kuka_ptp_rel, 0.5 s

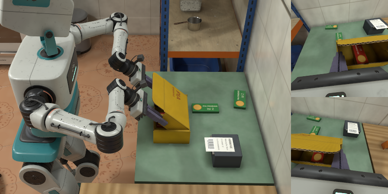R joints 95 31 -100 125 -137 88 100, 512 -87 960, 72 -1 -69, -3 -100 -1, 2. L joints 83 40 -92 131 -148 89 93, 507 125 951, 76 -1 -65, 0 -100 2, 2. Torso joints 339. Base. Camera 466 -1223 2083, -2 76 -66, 100 1 -1

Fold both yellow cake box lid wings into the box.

R: PTP_REL {A1 -0.31, A2 -0.04, A3 -0.25, A4 -0.08, A5 -0.43, A6 -0.13, A7 0.13}
R: GRIP(20.0)
L: PTP_REL {A1 0.37, A2 0.03, A3 -1.20, A4 0.16, A5 -0.73, A6 -0.38, A7 0.35}
L: GRIP(0.0)
SET_torso({t1 2.6})
